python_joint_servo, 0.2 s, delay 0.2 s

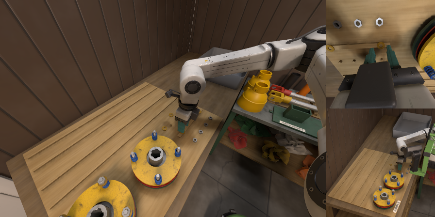R joints 89 94 -105 122 -94 75 25, 624 -178 881, 0 0 -100, -12 99 0, 34. Torso joints 377. Base. Camera 493 130 1302, 44 -56 -70, -79 -62 0
arm.servo_j([1.561, 1.645, -1.840, 2.122, -1.647, 1.301, 0.444])
arm.gripper.move(0.034)
torso.move(0.377)
base.move(0.000, 0.000, 0.000)

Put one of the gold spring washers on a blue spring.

arm.servo_j([1.551, 1.604, -1.895, 2.107, -1.710, 1.273, 0.454])
